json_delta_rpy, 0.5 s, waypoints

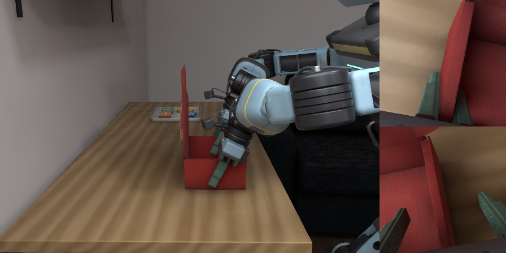R 543 -118 52, 44 0 -90, 1 -100 0, 89. L 549 102 24, 44 0 -90, -1 -100 -1, 9. Base. Camera 570 1059 404, 4 -97 -24, -100 -4 -1

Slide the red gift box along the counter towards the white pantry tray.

{"right": {"position": {"x": -42.3, "y": -34.6, "z": 85.1}, "rotation": {"roll": 0.0, "pitch": 3.7, "yaw": -5.7}, "grip": 1.00}, "left": {"position": {"x": -0.1, "y": -0.8, "z": -4.0}, "rotation": {"roll": 0.0, "pitch": 0.2, "yaw": 0.0}, "grip": 0.06}, "base": {"forward": -0.1, "left": 0.1, "turn_left": 0.0}}
